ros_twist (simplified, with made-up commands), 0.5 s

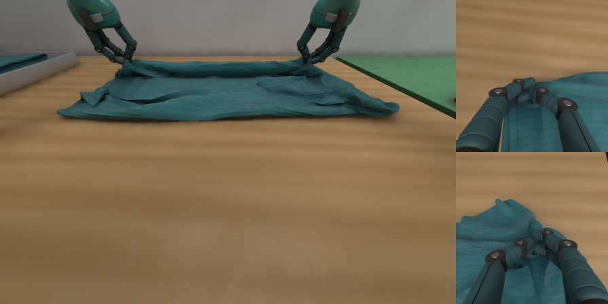R 688 -222 56, 49 -1 -87, 1 -100 2, 0, tips 0 -4 145, 12 7 148, -12 8 142. L 688 280 56, 50 1 -87, 1 -100 -1, 0, tips 0 2 144, 12 -3 147, -12 -10 144. Base. Head 0 42. Camera 185 0 160, 74 0 -67, 0 -100 0

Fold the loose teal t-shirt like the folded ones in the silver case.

right_twist: {linear: {x: -0.002, y: 0.000, z: 0.000}, angular: {x: 0.00, y: 0.00, z: 0.00}}
right_gripper: {position: 0.000}
right_thumb: {thumb_x: 0.000, thumb_y: 0.000, thumb_z: 0.000}
right_index: {index_x: 0.000, index_y: 0.000, index_z: 0.000}
right_middle: {middle_x: 0.000, middle_y: 0.000, middle_z: 0.000}
left_twist: {linear: {x: -0.002, y: 0.000, z: 0.002}, angular: {x: 0.03, y: 0.04, z: -0.12}}
left_gripper: {position: 0.000}
left_thumb: {thumb_x: 0.000, thumb_y: 0.000, thumb_z: 0.000}
left_index: {index_x: 0.000, index_y: 0.000, index_z: 0.000}
left_middle: {middle_x: 0.000, middle_y: 0.000, middle_z: 0.000}
cmd_vel: {linear: {x: 0.000, y: 0.000}, angular: {z: 0.000}}
head: {pan: 0.00, tilt: 0.00}
